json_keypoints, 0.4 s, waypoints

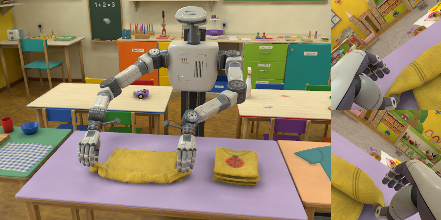R 798 -378 48, 36 7 -93, 93 0 36, 45, tips 15 17 125, 21 77 125, 4 77 125, -12 77 121, -27 79 109. L 799 -3 51, 36 -4 -93, -93 0 -36, 46, tips 15 -16 124, 21 -77 126, 4 -77 125, -12 -78 122, -28 -79 109. Camera 1933 89 752, -92 -13 -37, -13 99 -1
{"right": {"points": [755.0, -386.1, 160.1, 767.7, -377.8, 36.8, 828.4, -377.6, 60.2], "thumb": [15.2, 16.8, 124.7], "index": [20.7, 76.6, 125.2], "middle": [4.0, 76.9, 125.2], "ring": [-12.4, 77.4, 121.2], "little": [-27.3, 79.0, 109.3]}, "left": {"points": [756.1, 1.6, 162.6, 768.9, -2.7, 38.9, 830.1, -2.6, 62.6], "thumb": [15.2, -16.3, 124.2], "index": [20.7, -77.2, 125.5], "middle": [3.6, -76.7, 125.5], "ring": [-12.4, -77.5, 121.7], "little": [-27.8, -79.2, 108.9]}}

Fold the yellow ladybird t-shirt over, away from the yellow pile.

{"right": {"points": [742.8, -392.2, 240.9, 743.0, -385.0, 116.8, 805.5, -384.6, 133.8], "thumb": [15.1, 16.2, 124.8], "index": [20.7, 76.6, 125.3], "middle": [3.9, 77.5, 125.3], "ring": [-12.2, 77.1, 121.5], "little": [-27.2, 79.1, 109.3]}, "left": {"points": [744.1, 8.9, 244.4, 743.6, 5.0, 120.1, 806.9, 5.1, 137.1], "thumb": [14.9, -15.6, 123.9], "index": [20.9, -77.4, 125.4], "middle": [3.6, -76.8, 125.4], "ring": [-12.5, -76.6, 121.7], "little": [-27.8, -79.3, 109.0]}}
